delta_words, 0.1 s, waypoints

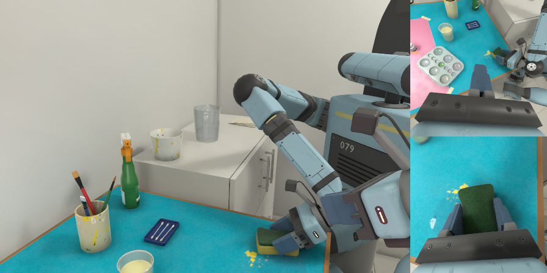R 177 465 619, -81 57 8, 11 1 99, 54. L 176 222 358, -51 53 68, 80 0 60, 0. Camera 491, 0 31 95, 100 0 0

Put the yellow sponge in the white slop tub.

R right 21 down 2 near 27 tipaway 1 close 3 L down 1 near 1
